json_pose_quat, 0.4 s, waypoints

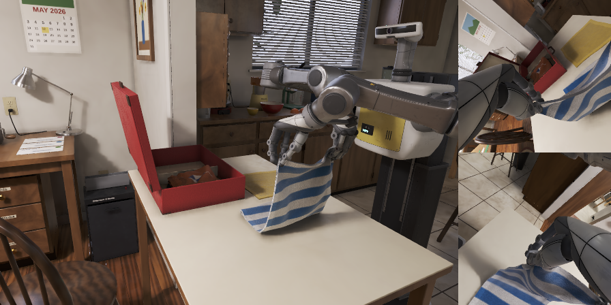R 481 179 251, 1 -15 -99, -10 98 -15, 0, tips 18 45 135, 27 55 136, 2 53 136, -11 49 131. L 687 193 259, 28 -12 -95, -11 98 -15, 0, tips 17 -44 135, 27 -55 136, 4 -53 135, -11 -51 132. Base. Camera 1116 864 522, -36 -88 -30, -93 37 3
{"right": {"position": [0.481, 0.179, 0.251], "rotation": [0.002, -0.051, 0.996, -0.077], "gripper": 0.000, "thumb": [0.018, 0.045, 0.135], "index": [0.027, 0.055, 0.136], "middle": [0.002, 0.053, 0.136], "ring": [-0.011, 0.049, 0.131]}, "left": {"position": [0.687, 0.193, 0.259], "rotation": [0.136, -0.063, 0.986, -0.067], "gripper": 0.000, "thumb": [0.017, -0.044, 0.135], "index": [0.027, -0.055, 0.136], "middle": [0.004, -0.053, 0.135], "ring": [-0.011, -0.051, 0.132]}, "base": [0.000, 0.000, 0.000]}

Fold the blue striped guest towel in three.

{"right": {"position": [0.477, 0.221, 0.212], "rotation": [0.005, -0.051, 0.995, -0.082], "thumb": [0.021, 0.080, 0.118], "index": [0.021, 0.036, 0.127], "middle": [0.005, 0.042, 0.130], "ring": [-0.011, 0.051, 0.132]}, "left": {"position": [0.682, 0.237, 0.217], "rotation": [0.136, -0.063, 0.986, -0.072], "thumb": [0.021, -0.075, 0.119], "index": [0.020, -0.034, 0.126], "middle": [0.006, -0.044, 0.129], "ring": [-0.011, -0.052, 0.132]}}
